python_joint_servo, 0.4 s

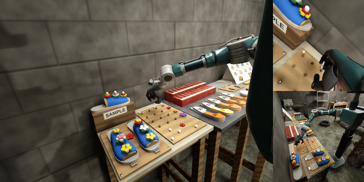R joints 84 35 -101 84 56 -48 54, 665 -91 85, 0 0 -100, 98 19 0, 21, tips 17 22 106, 17 72 108, 6 43 74, -10 41 65, -22 40 59. Torso joints 724. Base. Camera 39 289 419, 87 -38 -32, -42 -90 -10
arm.servo_j([1.459, 0.612, -1.767, 1.458, 0.979, -0.845, 0.936])
arm.gripper.move(0.021)
arm.move_thumb(0.017, 0.022, 0.106)
arm.move_index(0.017, 0.072, 0.108)
arm.move_middle(0.006, 0.043, 0.074)
arm.move_ring(-0.010, 0.041, 0.065)
arm.move_little(-0.022, 0.040, 0.059)
torso.move(0.724)
base.move(0.000, 0.000, 0.000)

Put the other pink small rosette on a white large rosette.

arm.servo_j([1.409, 0.653, -1.742, 1.227, 1.113, -0.728, 0.698])
arm.move_thumb(0.017, 0.021, 0.106)
arm.move_index(0.016, 0.072, 0.108)
